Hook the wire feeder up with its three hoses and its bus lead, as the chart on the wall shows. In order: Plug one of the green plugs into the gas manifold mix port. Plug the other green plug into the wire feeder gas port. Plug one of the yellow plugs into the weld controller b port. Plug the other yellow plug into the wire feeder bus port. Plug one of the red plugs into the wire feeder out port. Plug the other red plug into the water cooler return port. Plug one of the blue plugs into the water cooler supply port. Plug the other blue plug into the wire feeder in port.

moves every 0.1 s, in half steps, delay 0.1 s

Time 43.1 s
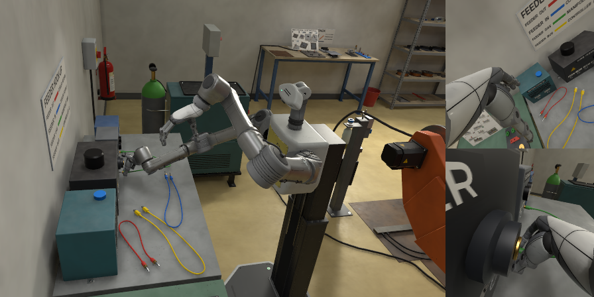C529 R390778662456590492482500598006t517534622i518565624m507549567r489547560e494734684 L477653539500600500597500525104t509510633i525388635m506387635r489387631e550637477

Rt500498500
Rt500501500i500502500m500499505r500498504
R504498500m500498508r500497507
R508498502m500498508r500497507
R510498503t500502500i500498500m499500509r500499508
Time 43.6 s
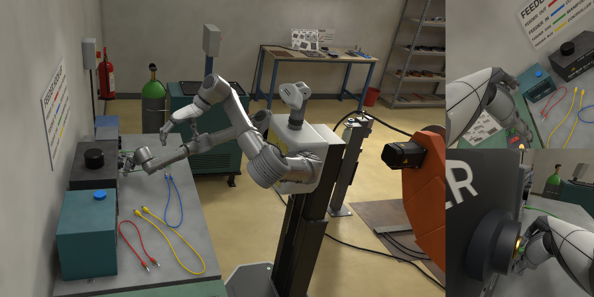C529 R391778661456590492482500598009t517533622i518569624m507547574r489544566e495734685 L477653539500600500597500525104t509510633i525388635m506387635r489387631e550637477

Rt501505500i501495500
R504498500t501505500r500500503
Rt501505500i501495500m500500501
Rt500502499i500498499
Rt501510496i501489495m500500498r500500498
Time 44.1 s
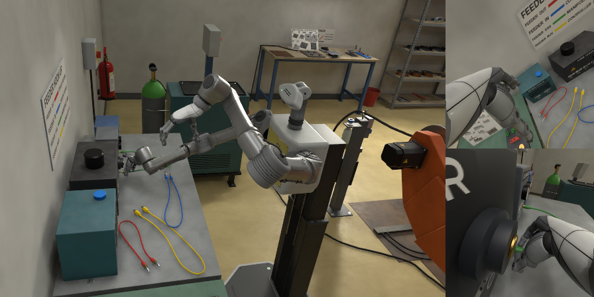C529 R391778662456590492482500598003t517537623i519565625m506547580r489544571e495734685 L477653539500600500597500525104t509510633i525388635m506387635r489387631e550637477

Rt502519492i503481489m500500496r500500497
Rt503525489i505477486r500500497
Rt502524490m500500497r500500497
Rt503523490i502477486m500500497r500500497
Rt502523490m500500497r500500497
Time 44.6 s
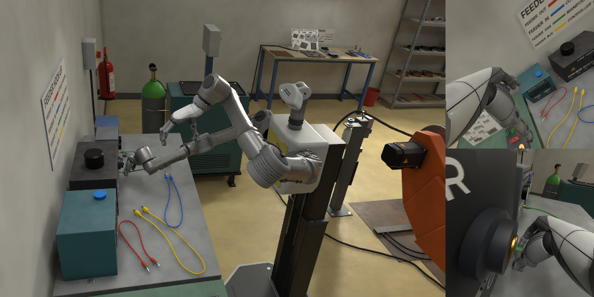C529 R391778662456590492482500598000t518538622i519563623m507547576r489544567e495734685 L477653539500600500597500525104t509510633i525388635m506387635r489387631e550637477

Rt503524490m500500497r500501497
Rt503524490m500500497r500501497
Rt503524490m500500497r500501497
Rt503524489m500500497r500501497
R498498500496500508500t503524489m500501497e500500504
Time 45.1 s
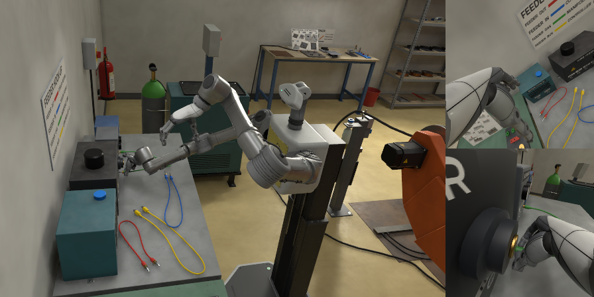C529 R391778662456590492482500598000t518538622i519563623m507547570r489545562e495734685 L477653539500600500597500525104t509510633i525388635m506387635r489387631e550637477

R492498496493498522500t503524489r500501498
R484498495493498524500t502524490r500501499
R480500495497500518500t502524490m500501499
R480498495499500510500t502524490
R478498495t502524490i505478487
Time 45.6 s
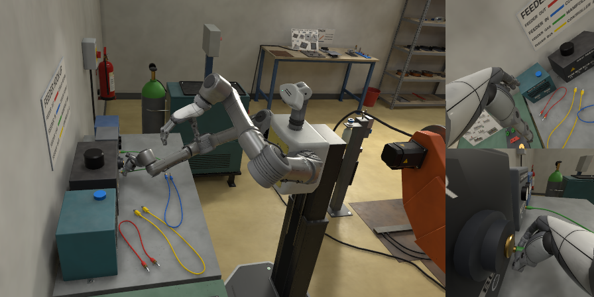C529 R389778661444582489481500598001t518538622i519563623m507549568r489546560e497736687 L478653539500600500597500525104t509510633i525388635m506387635r489387631e550637477

Rt502524489
R490498499t502524489
Rt502524489
Rt502524490
Rt502524490
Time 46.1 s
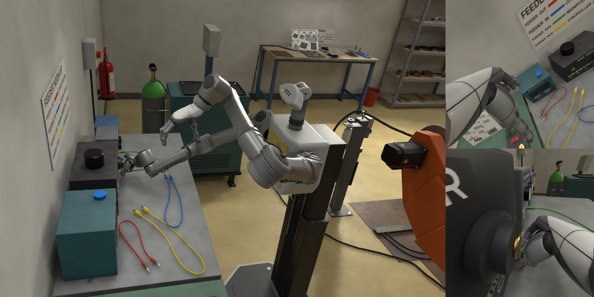C529 R387778661444582489481501598002t518538622i519563623m507549567r489546560e496736686 L477653538500600500597500525104t509510633i525388635m506387635r489387631e550637477

Rt502524490
Rt502524489
R492498498t502524489
R490498497t502524489
R488498497t502524490
Rt503524490
Rt503524490
Rt503524490
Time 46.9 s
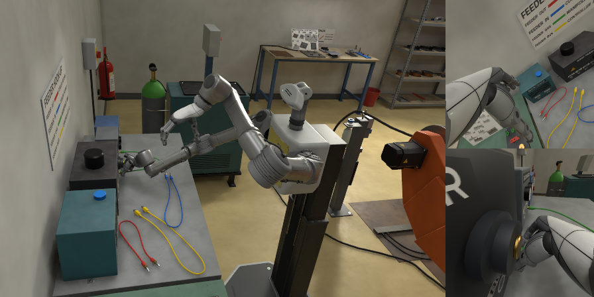C529 R387778661444582489481500598002t518538621i519563623m507549567r489546560e496736685 L477653539500600500597500525104t509510633i525388635m506387635r489387631e550637477

Rt503524490
Rt503524490
Rt503524490
R494498498t503524490
R498498500500500500500t503524490
R502498500t503524490
R504498500t502522491i504480489
R504500500t501510497i502490496
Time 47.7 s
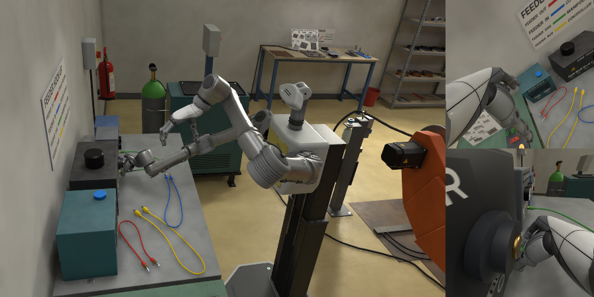C529 R387778660444582489481500598001t518538622i519563623m507549567r489546560e496736686 L477653538500600500597500525104t509510633i525388635m506387635r489387631e550637477

Rt500499500i500499500
Ri499500500
Ri500500499
Rt500500499i500500499
Rt500499500i500501500
Rt500497500i500503500
Rt500497500
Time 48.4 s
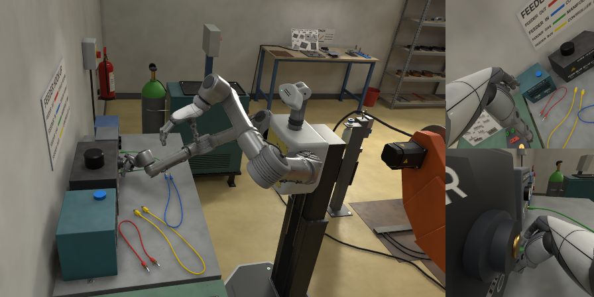C529 R387779661444582489481501598006t517535622i518566623m507549567r489546560e497736686 L477653539500600500597500525104t509510633i525388635m506387635r489387631e550637477

hold
Rt500499500m500499505r500498504
R506490500t499496500i499504500m500498508r500497507
R510484501m500498508r500498508
R518472505t499497501m500500506r500499507
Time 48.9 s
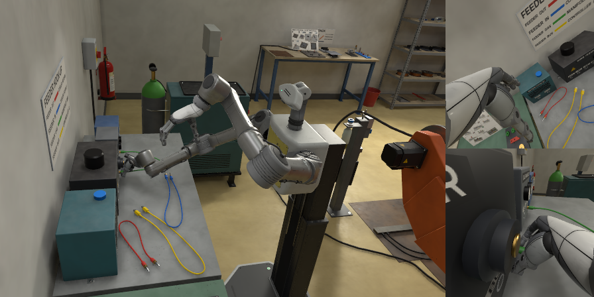C529 R387778660444582489481500598010t517532622i518569623m507548572r489544564e497736686 L477653539500600500597500525104t509510633i525388635m506387635r489387631e550637477

R528458506m500500505e503490526
R542448506500506500500e506492528
R552450501500512502500e507498518
R556462493502520502500
R555472485502528504500
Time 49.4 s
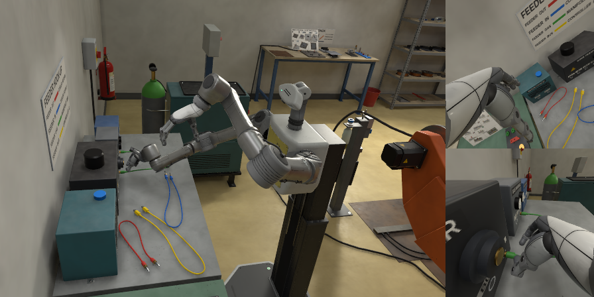C529 R396769662443582491485500599014t516529623i518572623m507547579r489543571e499736693 L477653539500600500597500525104t509510633i525388635m506387635r489387631e550637477

R555486477502534504500
R553494477502536506500
R551498475504536506500e504534434
R543494472502534508500e524564391
R545498476504534504500e548586345
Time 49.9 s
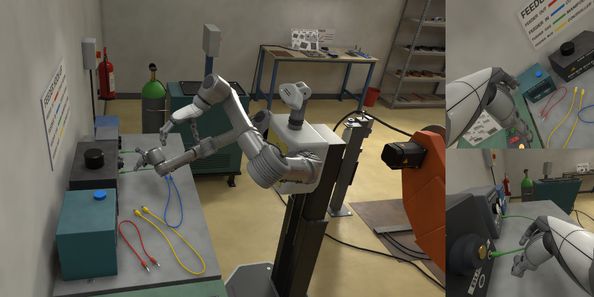C529 R409765658439579509512499599014t516529623i518572623m507547580r489543571e501742684 L477653538500600500597500525104t509510633i525388635m506387635r489387631e550637477

R551506479506538502500e553572337
R557514479506540504500e548542351
R555516475508540506500e539520370
R551524477508538504500e534508388
R547530479508536504500e527500404
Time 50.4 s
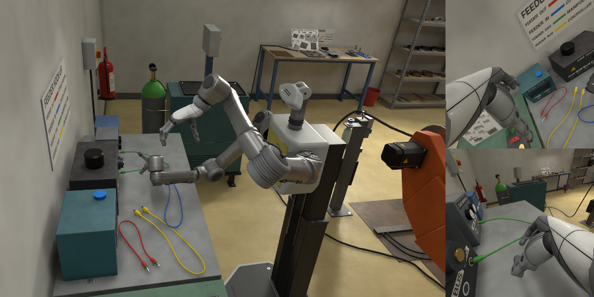C529 R421766653442576529542497591014t516529623i518572623m507547580r489543571e513757650 L477653538500600500597500525104t509510633i525388635m506387635r489387631e550637477

R539532482506530504500e520494427
R529524484504522504500e513492449
R518514491504512502500e504492470
R510504497502506500500
R504502502
